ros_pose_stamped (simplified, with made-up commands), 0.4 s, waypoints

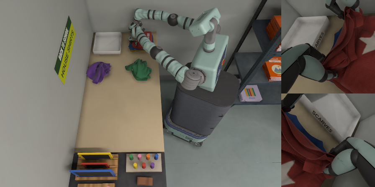R 720 -215 868, -24 -12 -96, 87 41 -27, 3, tips 12 26 106, 18 41 105, 6 42 106. L 658 -93 869, -24 -13 -96, -97 7 24, 3, tips 14 -28 106, 17 -44 106, 5 -43 107. Base. Camera 39 992 2129, 24 -46 -86, -90 -45 -1
right_pose: {position: {x: 0.7204, y: -0.2148, z: 0.8679}, orientation: {x: -0.533, y: -0.835, z: 0.117, w: 0.071}}
right_gripper: {position: 0.0035}
right_thumb: {thumb_x: 0.0123, thumb_y: 0.0255, thumb_z: 0.1058}
right_index: {index_x: 0.0182, index_y: 0.0410, index_z: 0.1052}
right_middle: {middle_x: 0.0059, middle_y: 0.0421, middle_z: 0.1063}
left_pose: {position: {x: 0.6579, y: -0.0935, z: 0.8690}, orientation: {x: 0.681, y: -0.719, z: -0.038, w: 0.134}}
left_gripper: {position: 0.0034}
left_thumb: {thumb_x: 0.0137, thumb_y: -0.0276, thumb_z: 0.1056}
left_index: {index_x: 0.0172, index_y: -0.0442, index_z: 0.1060}
left_middle: {middle_x: 0.0046, middle_y: -0.0429, middle_z: 0.1065}
base: {forward: 0.0000, left: 0.0000, turn_left: 0.000}

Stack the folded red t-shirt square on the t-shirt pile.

right_pose: {position: {x: 0.7210, y: -0.2147, z: 0.8672}, orientation: {x: -0.533, y: -0.835, z: 0.117, w: 0.070}}
right_gripper: {position: 0.0220}
right_thumb: {thumb_x: 0.0129, thumb_y: 0.0161, thumb_z: 0.1047}
right_index: {index_x: 0.0177, index_y: 0.0617, index_z: 0.1058}
right_middle: {middle_x: 0.0036, middle_y: 0.0606, middle_z: 0.1059}
left_pose: {position: {x: 0.6583, y: -0.0936, z: 0.8683}, orientation: {x: 0.681, y: -0.719, z: -0.038, w: 0.133}}
left_gripper: {position: 0.0227}
left_thumb: {thumb_x: 0.0129, thumb_y: -0.0164, thumb_z: 0.1046}
left_index: {index_x: 0.0178, index_y: -0.0627, index_z: 0.1064}
left_middle: {middle_x: 0.0035, middle_y: -0.0627, middle_z: 0.1059}
base: {forward: 0.0004, left: -0.0004, turn_left: -0.001}
